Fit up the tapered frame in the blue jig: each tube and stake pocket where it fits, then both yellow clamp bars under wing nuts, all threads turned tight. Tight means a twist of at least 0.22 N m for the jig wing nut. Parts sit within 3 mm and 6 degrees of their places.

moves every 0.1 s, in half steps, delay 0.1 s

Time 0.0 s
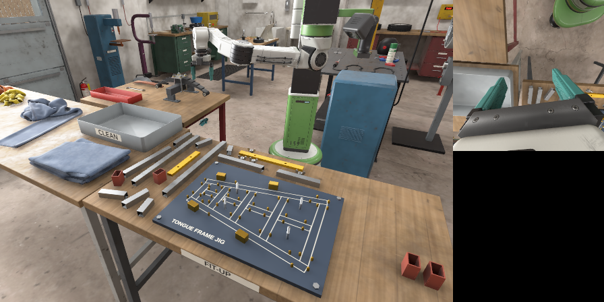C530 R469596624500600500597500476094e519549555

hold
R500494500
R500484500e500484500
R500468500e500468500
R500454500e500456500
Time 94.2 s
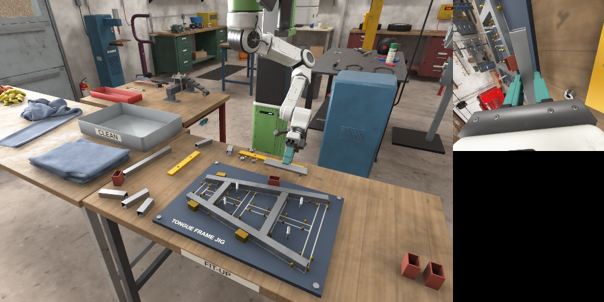C530 R562647474462561431530579553025e597566587

R499540502e489528495
R499532502e491522495
R500518500
R500508500
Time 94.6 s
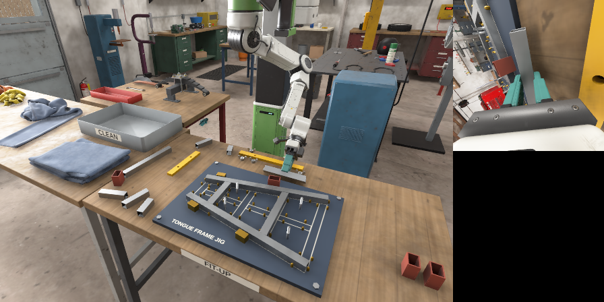C530 R562655474461560430529580552025e595572585

hold
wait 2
R500498500500500500510
R500498500500500500505
hold
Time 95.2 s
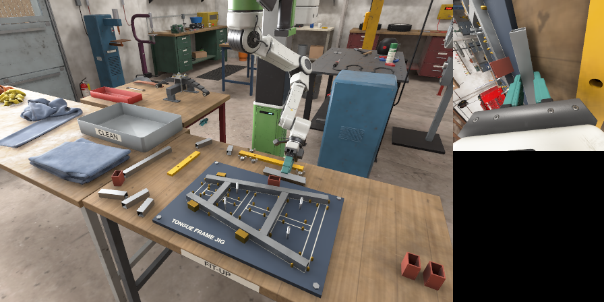C530 R562657474461560430529580553025e595573585

hold
hold
hold
hold
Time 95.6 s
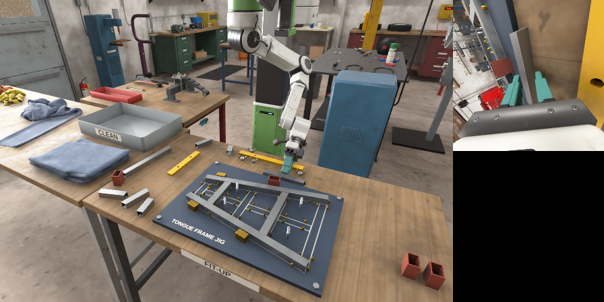C530 R562657474461560430529580552030e595573585

hold
hold
R504492509
R510478517
R514452525
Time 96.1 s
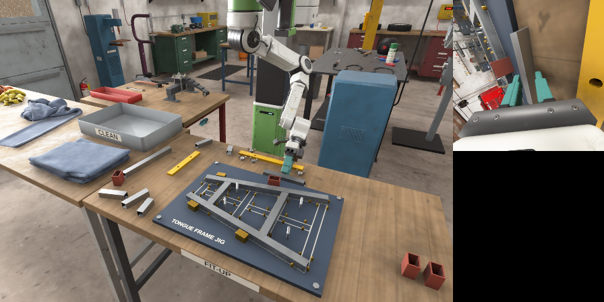C530 R562657474461560430529580552030e595572585

R511432526e507442533
R503442520509500496500e486474540
R491464508520500489500e472514533
R485484502527500485500e473536515
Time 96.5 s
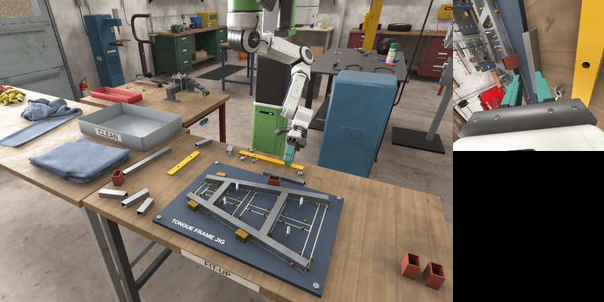C530 R564645480462562431530578554030e595563592

R487494502530500484500
R489498503530500484500
R488500505530500484500
R488502505530500484500
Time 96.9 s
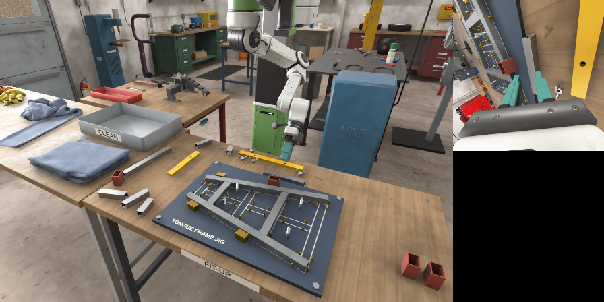C530 R561643480470578446538562569030e592569592

R486504504530500484500
R484504506530500482500e524518438
R486502506532500482500e527516429
R486502506532500482500
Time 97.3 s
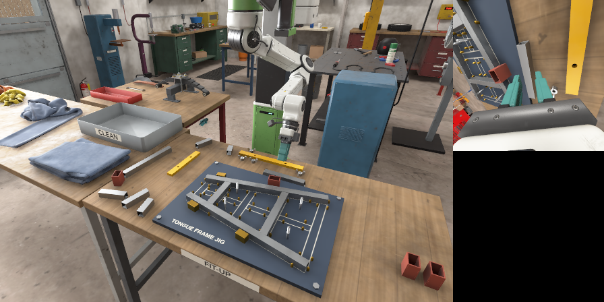C530 R558644481480591464544541580030e597572582

R486502506532500482500
R486502506530500482500
R488500507530500484500
R486500504525500486500
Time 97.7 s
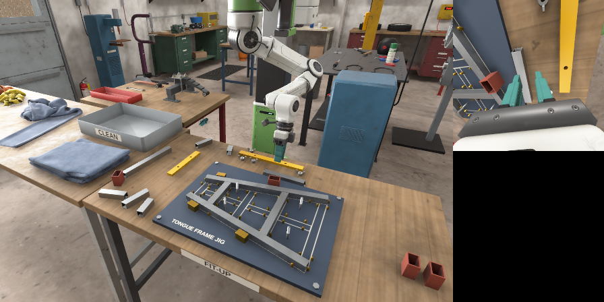C530 R556644482492599486547516586030e602574564

R489500503518500489500e504510443
R491500504510500495500
R493500502505500497500
R496500499
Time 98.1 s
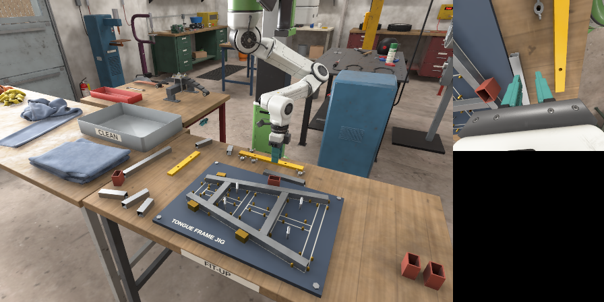C530 R553644483500600499548501588030e604575552

hold
R500500500
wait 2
R505502491500500500510
R513508477
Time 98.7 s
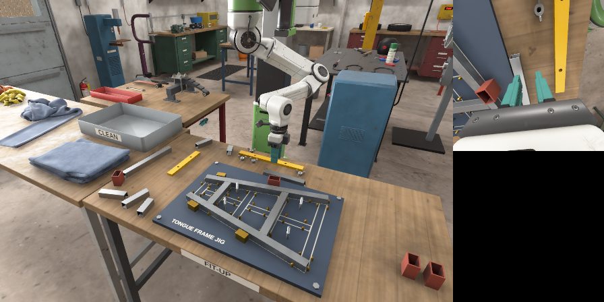C530 R553644483500600500548500588030e604575551

R525518457499502502500
R532528447e499506468
R531538451500502500500e494514471
R518544466e490518476
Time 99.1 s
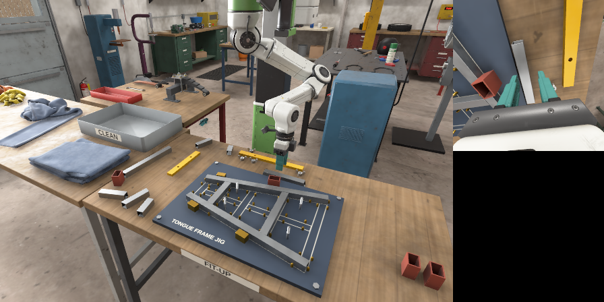C530 R558649474500600500549500587040e604576546

R509542482e491516489
R502536494e490516497
R502522501
R500510500
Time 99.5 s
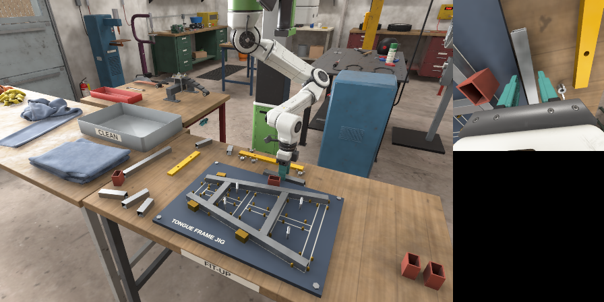C530 R560656471500600500549500587040e602579543

R500502500
hold
hold
R500500500500500500460
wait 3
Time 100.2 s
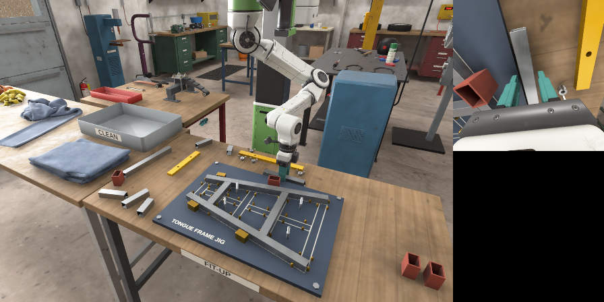C530 R560658471500600500549500587040e602580543

hold
hold
hold
hold
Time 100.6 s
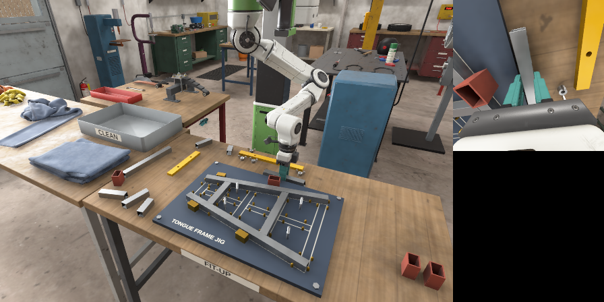C530 R560658471500600500549500587025e602580543

R499494502
R499484502495500503500
R501476502490500505500
R503478505480500511500
R505484506473500515500e492500585
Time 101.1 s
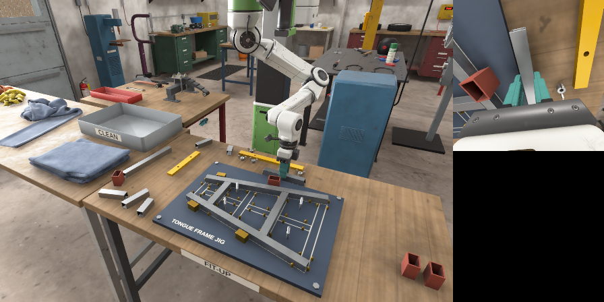C530 R560655471497600495549506587025e603579546

R504490507468500518500
R502496507467500520500
R504498507467500520500
R505498506468498518500
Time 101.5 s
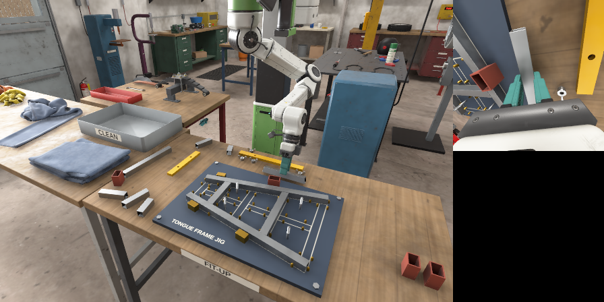C530 R561654472485595473547531583025e600579564

R502500507468498518500
R503500505470500518500
R505498506470500516500e473496557
R501498502470500516500
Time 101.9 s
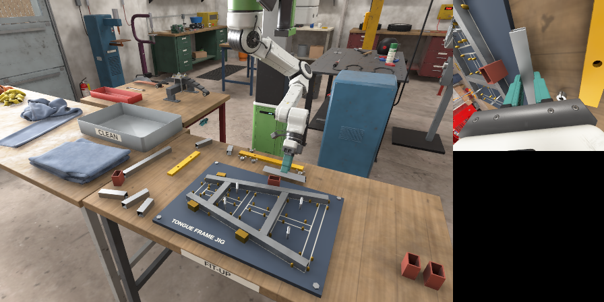C530 R562654474473584453541554573025e594578580

R499500502470500518500
R501502502472500517500
R501506502473500515500
R500508500478498512500
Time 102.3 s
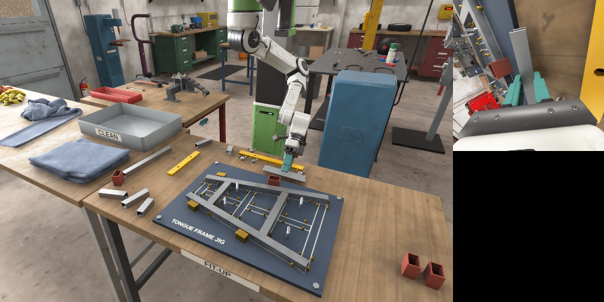C530 R562654474464569437533573560025e591576587

R502510501485498508500
R500508500490500505500
R500504500
R500502500
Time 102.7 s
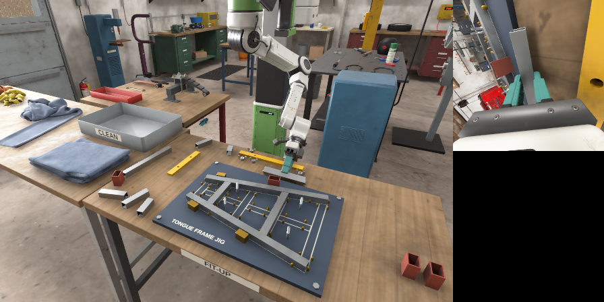C530 R562657474461559430529580552025e594573586

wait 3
R500498500500500500510
R500498500500500500505
hold
hold
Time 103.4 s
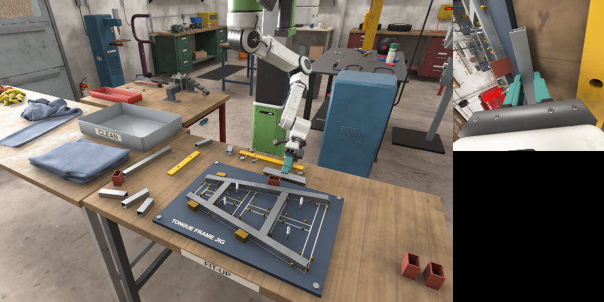C530 R562657474461560430529580552025e594573585

hold
hold
hold
hold
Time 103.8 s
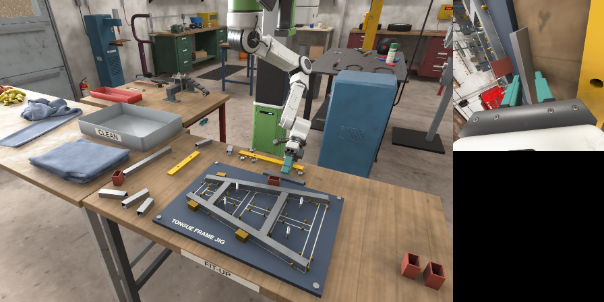C530 R562657474461560430529580552030e594573585

R501500504
R505498510
R508496515502500499500
R511496520505500497500
R509494519510500495500
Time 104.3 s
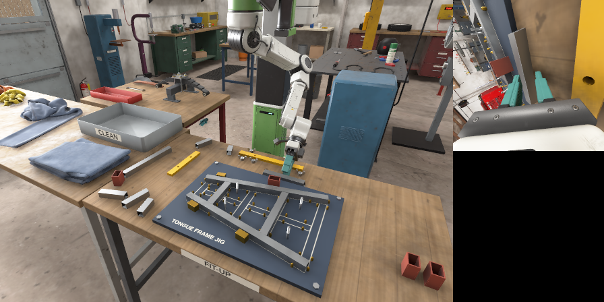C530 R563656476461560430529580553030e595571586

R510492517517500490500
R505486512522500488500
R504478509522500488500
R500474508525500486500
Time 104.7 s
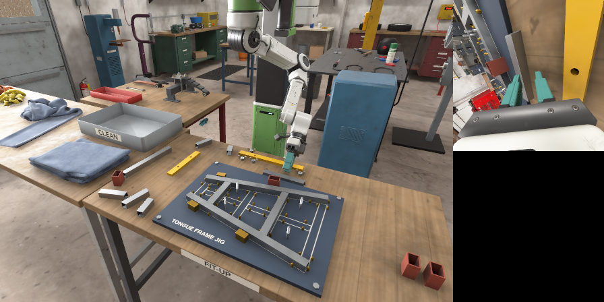C530 R564655479465570437534572561030e592571590

R496476507527500485500e500508494
R490480505530500484500e506514479
R488482507530500484500
R485484508530500482500
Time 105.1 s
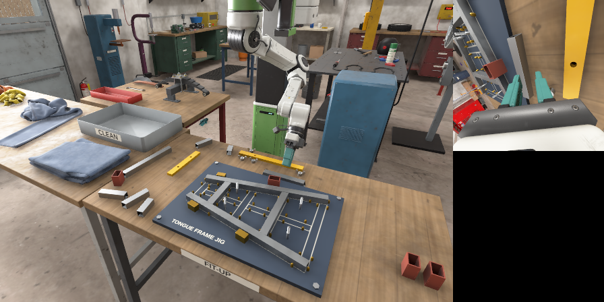C530 R564650481473583452540555573030e592572589

R483488508532500482500
R479490506532500482500
R477492506532500482500
R477492508532500482500e528508412
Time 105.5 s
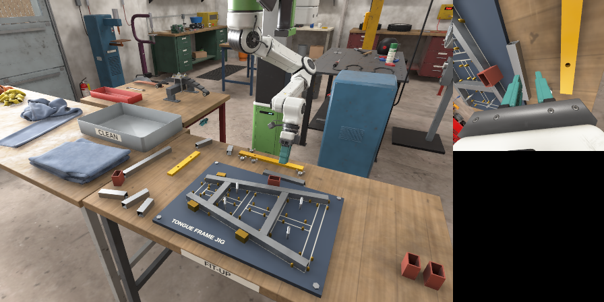C530 R560647482484595472546532583030e598573577

R479490506532500482500e522510409
R479490506527500485500
R480492505522500488500
R482494503515500492500
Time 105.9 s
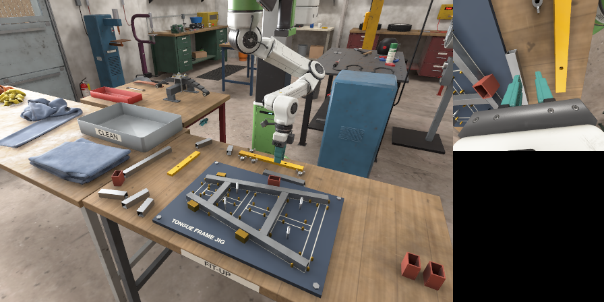C530 R556645484496600493548508587030e603575560

R489496501
R494498500
hold
hold
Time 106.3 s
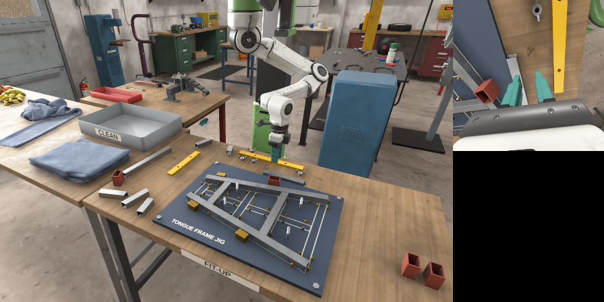C530 R553644484500600500548500588030e604576553

hold
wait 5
R505504489500500500510
R514508475
R522518454500502500500e497508466
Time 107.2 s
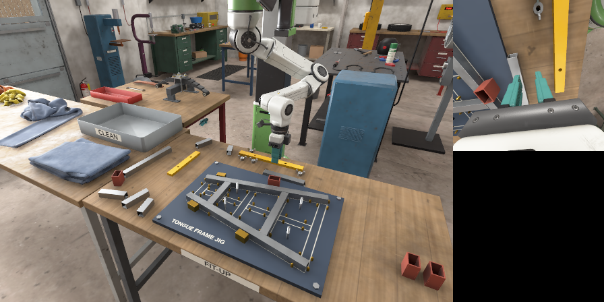C530 R554645482500600500548500588030e604576552

R528528439e496512457
R527538443e493514458
R520544460e492516471
R509542482e489518486
